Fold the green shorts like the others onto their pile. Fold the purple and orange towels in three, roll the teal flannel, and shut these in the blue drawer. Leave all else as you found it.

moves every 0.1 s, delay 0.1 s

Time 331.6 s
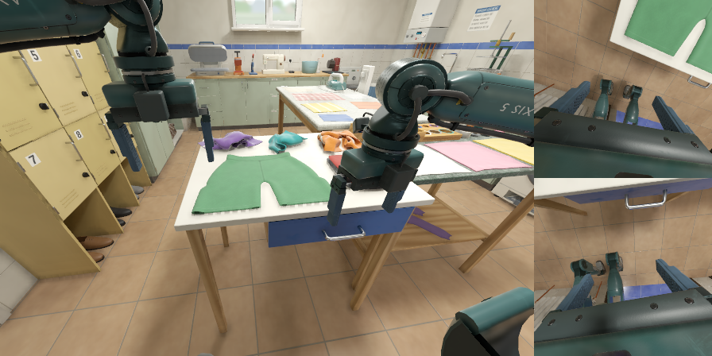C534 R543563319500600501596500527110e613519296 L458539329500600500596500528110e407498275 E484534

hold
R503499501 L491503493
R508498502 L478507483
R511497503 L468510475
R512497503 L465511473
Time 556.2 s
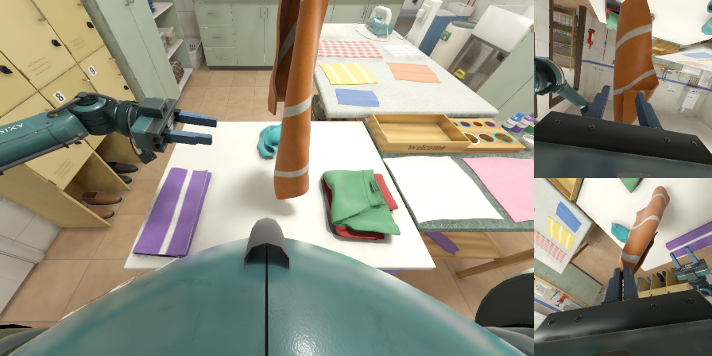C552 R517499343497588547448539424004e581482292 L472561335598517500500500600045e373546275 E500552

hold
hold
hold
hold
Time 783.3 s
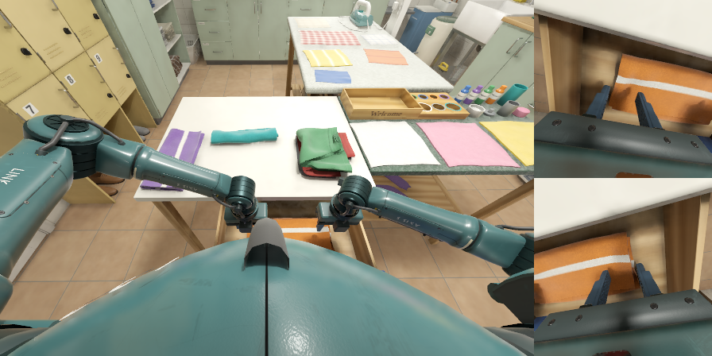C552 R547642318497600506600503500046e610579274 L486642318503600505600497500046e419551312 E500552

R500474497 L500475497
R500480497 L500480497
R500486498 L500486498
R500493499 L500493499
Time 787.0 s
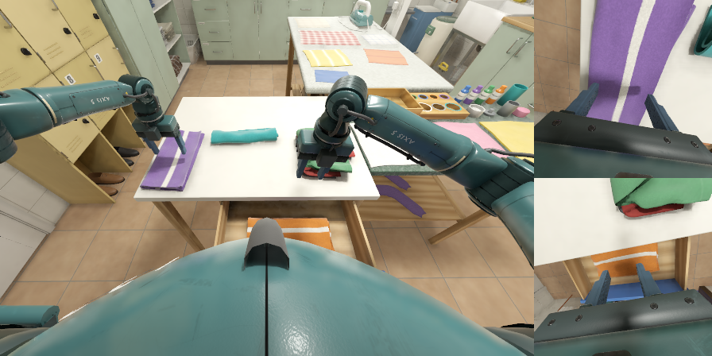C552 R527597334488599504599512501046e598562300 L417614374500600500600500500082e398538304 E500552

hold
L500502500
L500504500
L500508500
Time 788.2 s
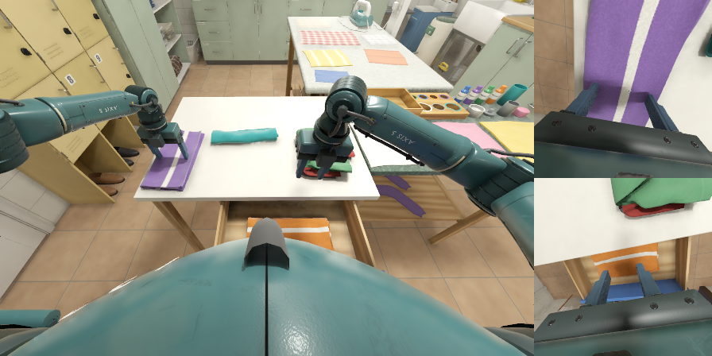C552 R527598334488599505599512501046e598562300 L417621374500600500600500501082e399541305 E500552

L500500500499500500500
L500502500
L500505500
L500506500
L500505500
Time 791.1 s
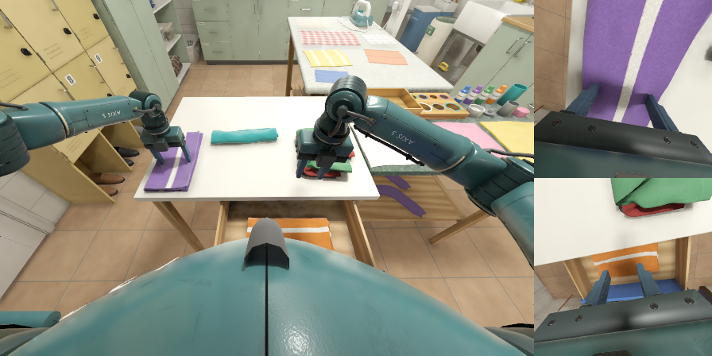C552 R527598334488599505599512501046e598562300 L419624372500600500599500513082e399542305 E500552

L509502493500487499500
L510501494500487499500
L511501495499487500500
L512502495499487500500
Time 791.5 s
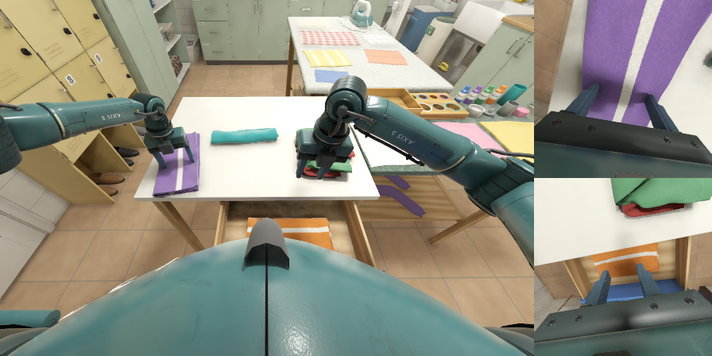C552 R527598334488599505599512501046e598562300 L422624369500600500595500530082e397541304 E500552

L514502496500487500500
L515501496500487500500
L516501497500487500500
L516502497500487500500
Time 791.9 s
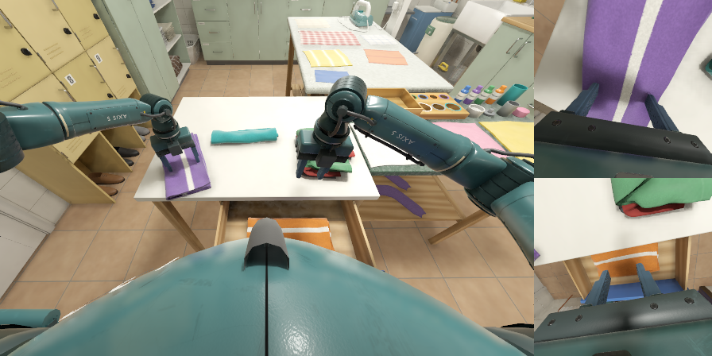C552 R527598334488599505599512501046e598563300 L428624368500600500588500547082e398541304 E500552

L517502497500487499500
L518501498500487499500
L519501498499488500500
L519502498499488500500
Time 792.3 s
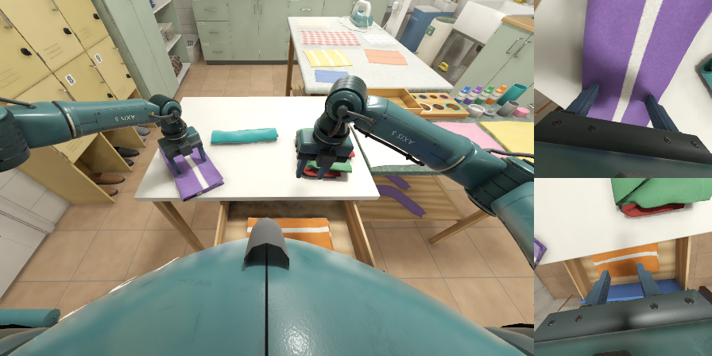C552 R527598334488599505599512501046e598563300 L434624367500600500578500563082e400541305 E500552

L518502498500487500500
L518502499500487500500
L518501499500487500500
L518501499500487500500
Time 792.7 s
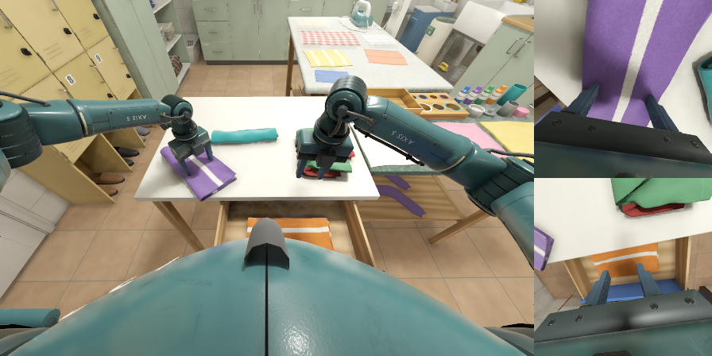C552 R527598334488599505599512501046e598563300 L441624366500600500566500576082e403541308 E500552

L518502498500487500500
L518502498500487499500
L518501499500487499500
L519501499500487500500
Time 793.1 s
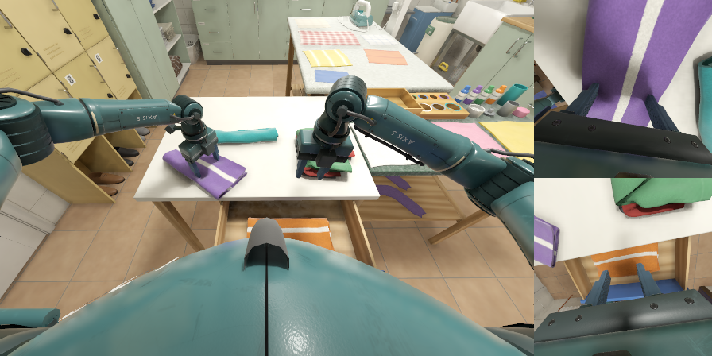C552 R527598334488599505599512501046e598563300 L448624366500600500550500586082e407541309 E500552

L520502499500487500500
L521501499500488500500
L521501500500488500500
L521501500500488500500
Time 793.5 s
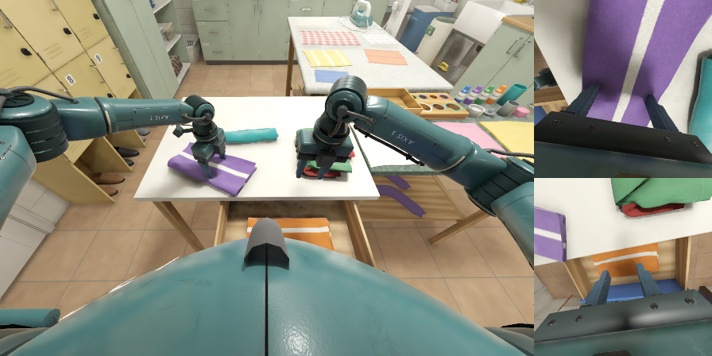C552 R527598334488599505599512501046e598563300 L456624365500600501534500594082e411541311 E500552

L522502501499488499500
L523502501499488499500
L523501501500488500500
L523501501500488500500
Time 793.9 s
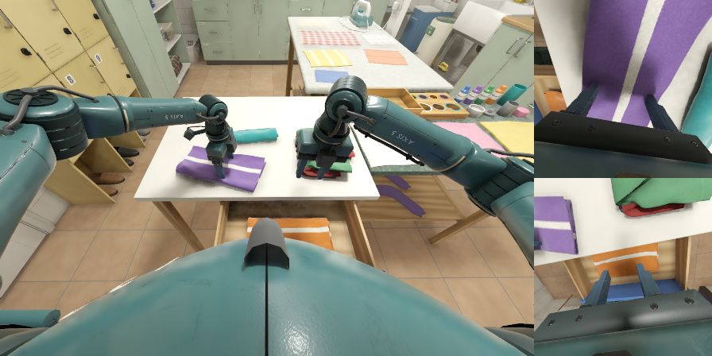C552 R527598334488599505599512501046e598563300 L465624366500600500517500598082e417542314 E500552

L522501501500489500500
L520502501500491500500
L516502501500493500500
L511502501500495499500
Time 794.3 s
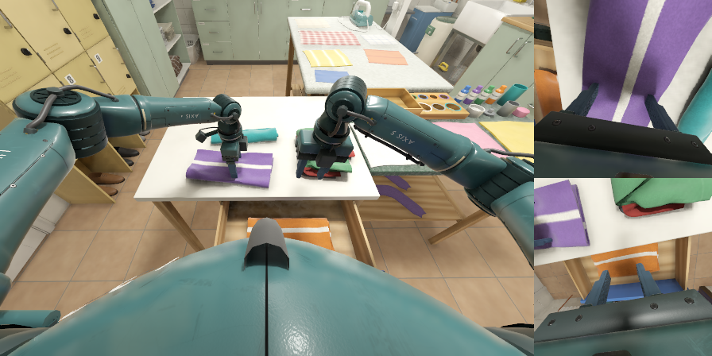C552 R527598334488599505599512501046e598562300 L473624366499600500503500600082e424543315 E500552

L506501500
hold
L502501500500500500500
L501502500
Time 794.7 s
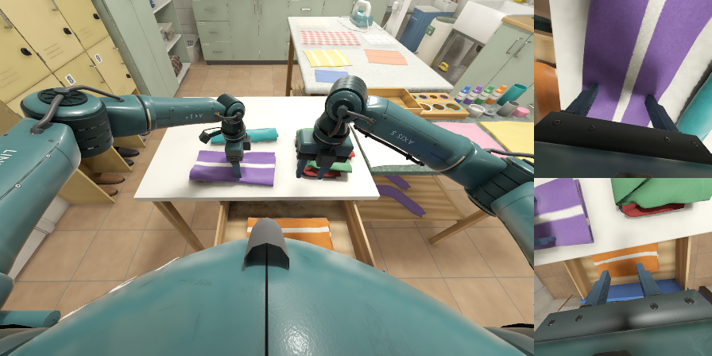C552 R527598334488599505599512501046e598562300 L475624367500600500500500600082e426543316 E500552

L501500500
R500500501 L500494500
R499500502 L500486500
R499500503 L498479500
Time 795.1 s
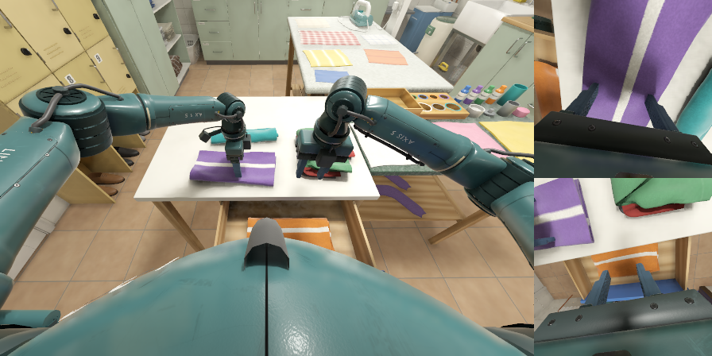C552 R527598335488599505599512501046e598562300 L475622366500600500500500600082e426542316 E500552

R498500504 L496477500500502500500
R497500506 L495482500501508499500
R497501507 L495489501501512499500
R498501504 L496495501501508499500
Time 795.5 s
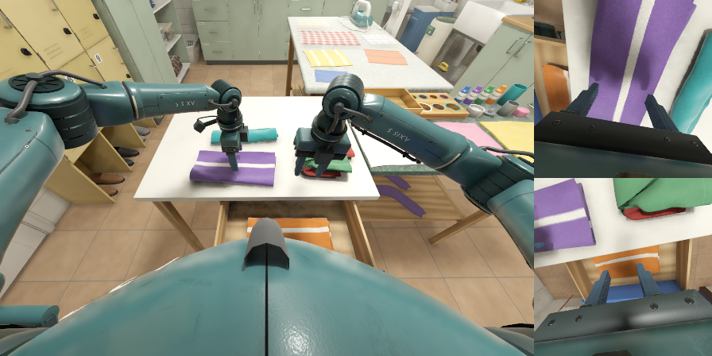C552 R526598337488599505599512501046e596562301 L473614366501600501507499600082e423538315 E500552

hold
R500500500
R500500500500501500500
hold
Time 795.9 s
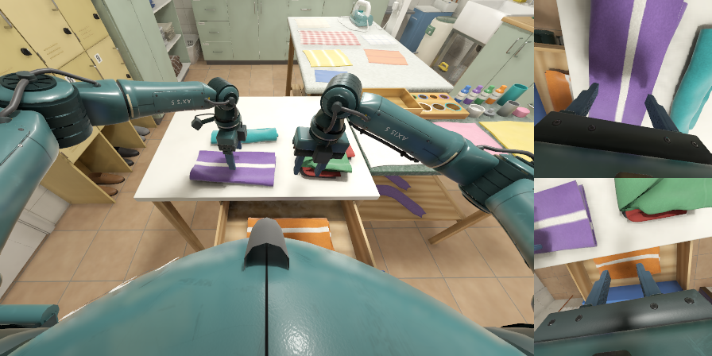C552 R526598337488599505599512501046e596562301 L473613367501600501512498599082e421537315 E500552

hold
R497501505 L495497500500507499464
R494501510 L490494500501514499500
R492502513 L485493501502517498500
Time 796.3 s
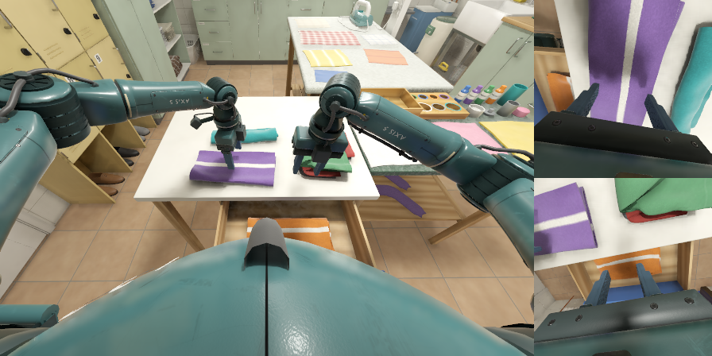C552 R525598339488599505599512500046e595562302 L471612367502600501518498598076e420537315 E500552

R492502513500501501500 L484495501502517498500
R492503514 L483495501501517498500
R492502514 L483496501501518499500
R491503513501501500500 L483496501501517499500
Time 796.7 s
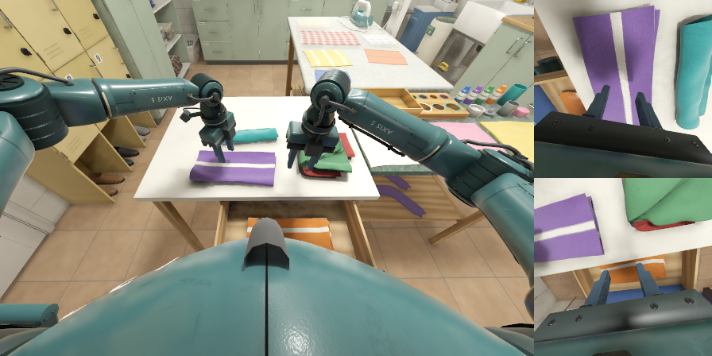C552 R522599344487599504599513499046e591562304 L465610367505600503542495591046e413536312 E500552

R491503513 L484497500502517498500
R491503512 L485498500502517498500
R492503511500501500500 L486499501502517499500
R492503510 L486499501502517500500
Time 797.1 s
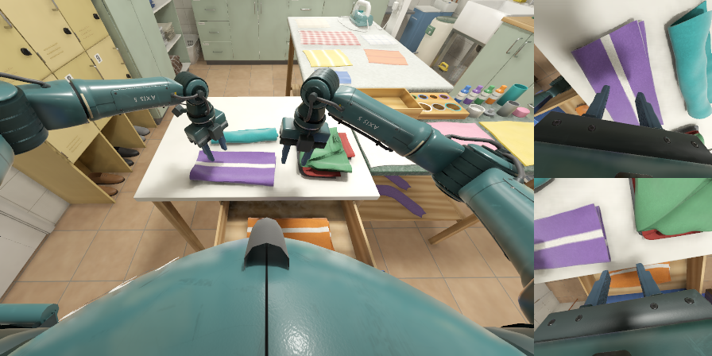C552 R518600350487599505599513498046e586562307 L458609367508600504563492577046e407536310 E500552

R492503510 L487499501502517500500
R491503510 L487499501502517499500
R491504510500501501500 L487499501502517499500
R491504509 L486499500502517500500
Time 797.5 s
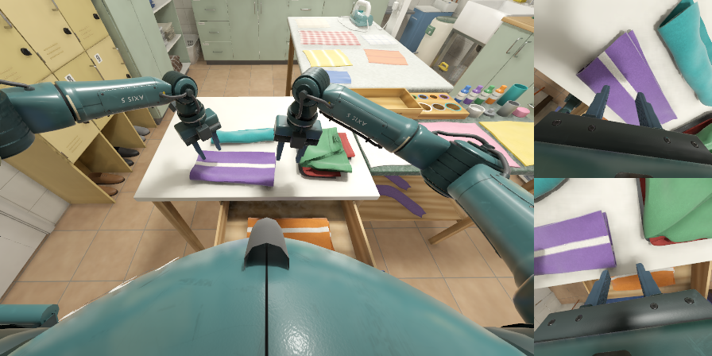C552 R515602354487599505599513497046e581561309 L453609367510599504580489559046e403536308 E500552

R492504509 L487499500502517500500
R491505509 L487499501502517500500
R491505509501501500500 L487500501502516500500
R491505509 L487500501502516499500e494499497
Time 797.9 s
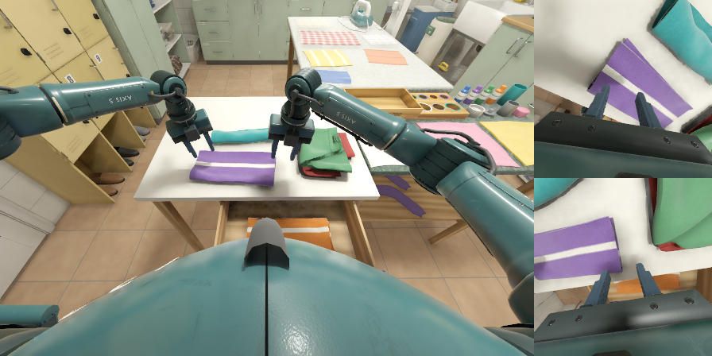C552 R511604358487599505599513496046e577561310 L447608368511599505592488538046e399537305 E500552

R491505509500501500500 L487499501502517499500e493498495
R490505509 L487499502502517500500
R490505508 L487500501502517500500
R492505507 L488501501502516500500
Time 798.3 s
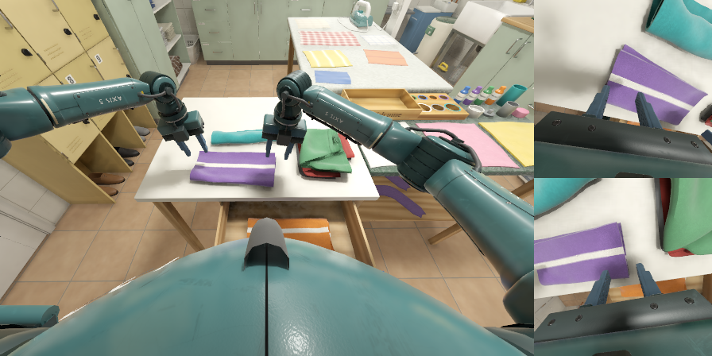C552 R507606361487599505599513495046e572561312 L442609368513599505598487514046e397537303 E500552

R492504506500501501500 L490499501502514499500
R494503505 L493499500501511500500
R495503504 L494500500501507500500
L497500501501504500500
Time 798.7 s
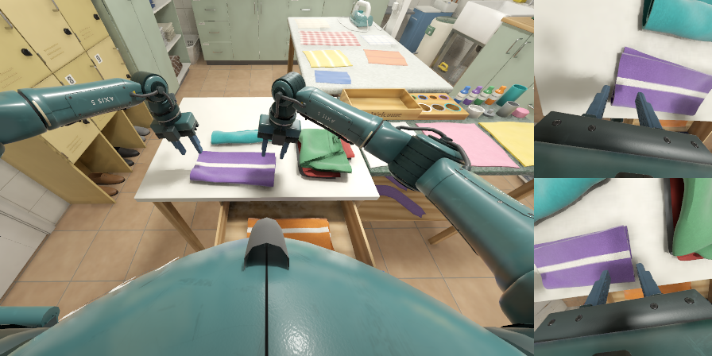C552 R504608364486599505599514494046e568561312 L438609368514599504599486495046e395538302 E500552

hold
hold
hold
L499501500499499498500
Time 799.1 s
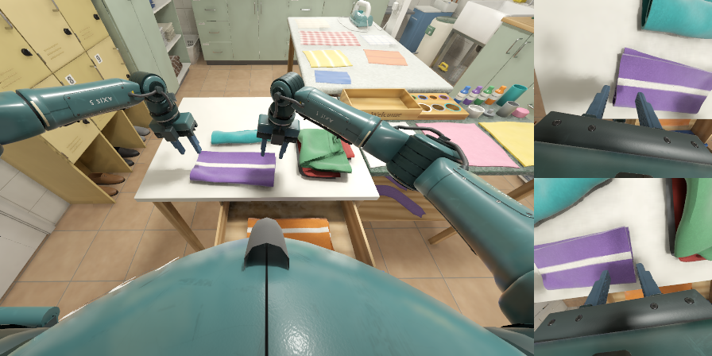C552 R504608364486599505599514495046e567561312 L437609368514599505599486493046e394538302 E500552

L498503500499499496500
L496505500499499493500
L496505500499499490500
L495506500498498489500
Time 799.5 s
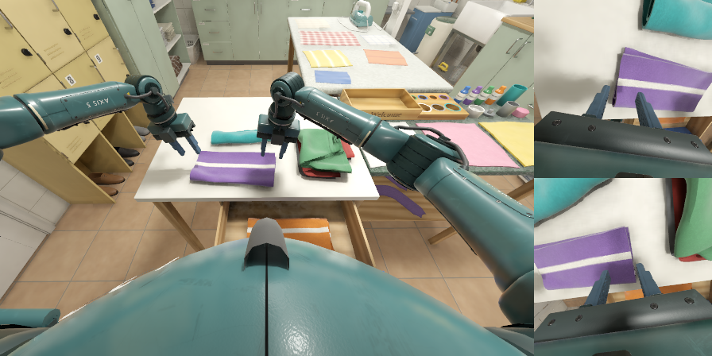C552 R504608364486599505599514494046e567561312 L436610368522598503598479494046e393539301 E500552

L494507500498498488500
L494507500498498487500
L494507500498498487500
L495506500498499488500
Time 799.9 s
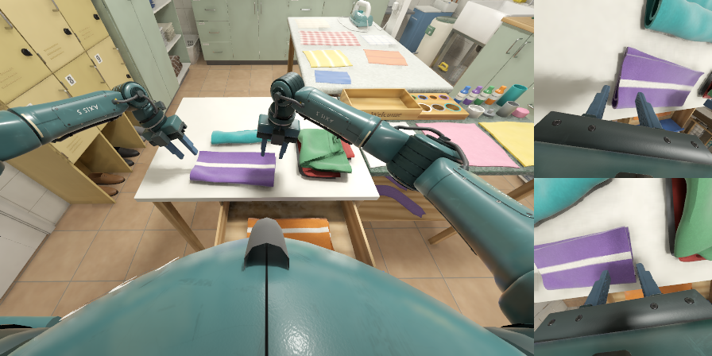C552 R504608364486599505599514494046e567561312 L434613368538592501592462498046e391544298 E500552

L496505500498499490500e499517495
L498503500499499492500e500525494
L497504499499499494500e502529493
L497502500e503520495
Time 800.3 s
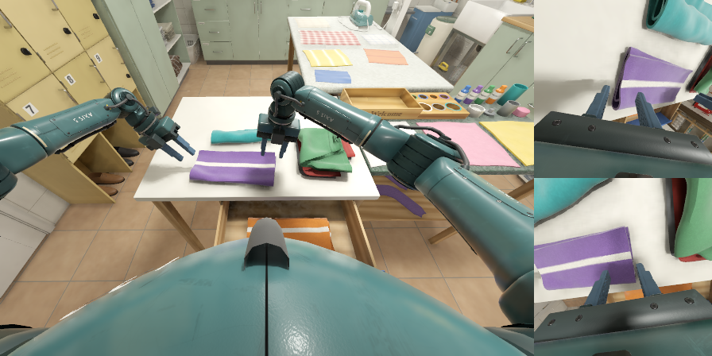C552 R504608364486599505599514494046e567561313 L433614368551586500586449500046e391551296 E500552

hold
hold
hold
L502499499500500502500
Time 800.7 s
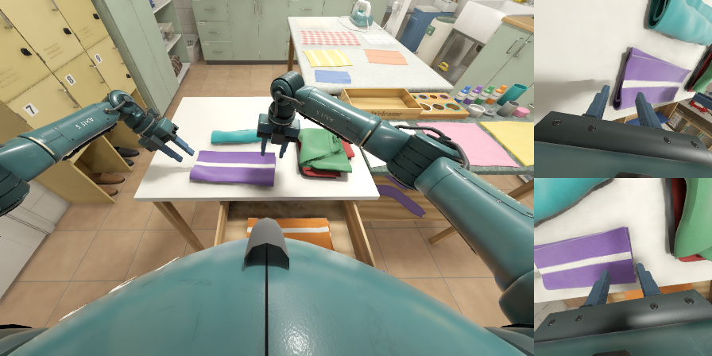C552 R504608364486599505599514494046e567561313 L432614368552585500585448501046e391556295 E500552

L505497498500500504500
L508496497501500507500
L510495496502499510500
L511495495502499512500
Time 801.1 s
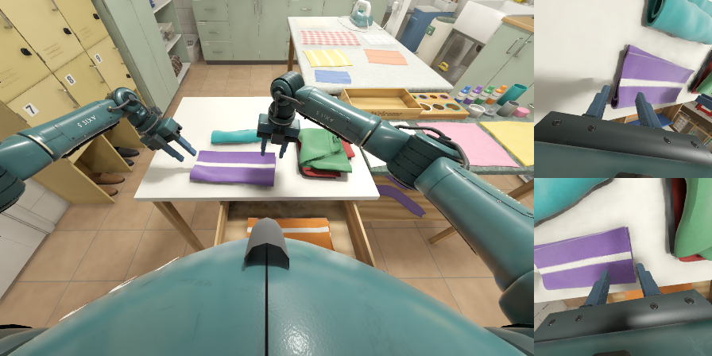C552 R504608364486599505599514494046e567561313 L435613367546589501589454500046e391555295 E500552

L512496494501500513500
L513498494501500513500
L514499494501500513500
L514501493501500513500
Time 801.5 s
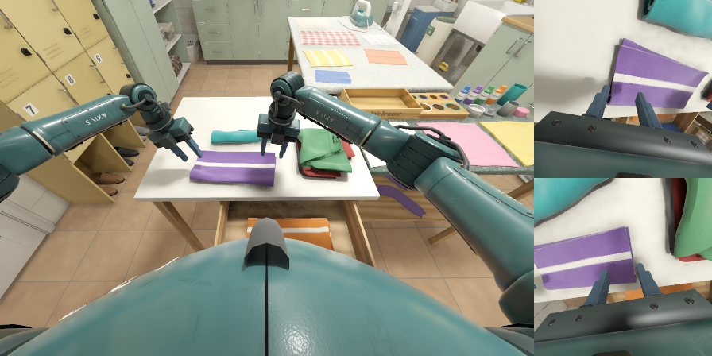C552 R504608364486599505599514494046e567561313 L440612365528596503596472500046e391552296 E500552

L514502492501500513500
L514504492501499513500
L514506492501499513500
L510509493500500511500
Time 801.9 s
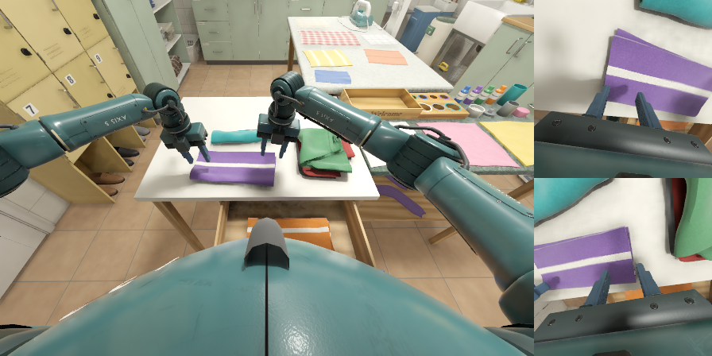C552 R504608364486599505599514494046e567561313 L445613362510599505600490501046e394550299 E500552

L504510495500500508500
L501511497
L500511498
L500507499500500500500
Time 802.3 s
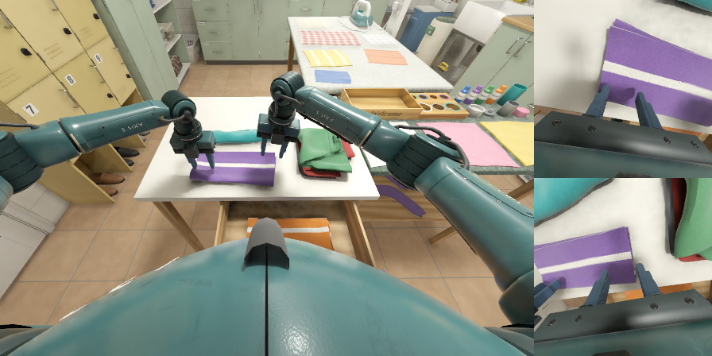C552 R504608364486599505599514494046e567561313 L447617360500600505600500501046e398550302 E500552

hold
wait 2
L500500499
L500501497
L500502495
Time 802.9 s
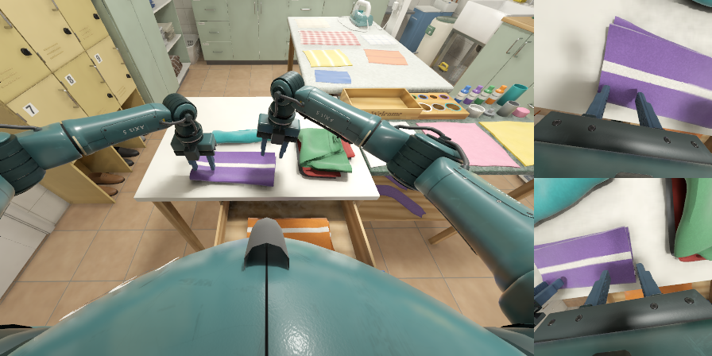C552 R504608364486599505599514494046e567561313 L447618360500600505600500501046e398551302 E500552

L500502494
L500502494
L500502493
L500503492
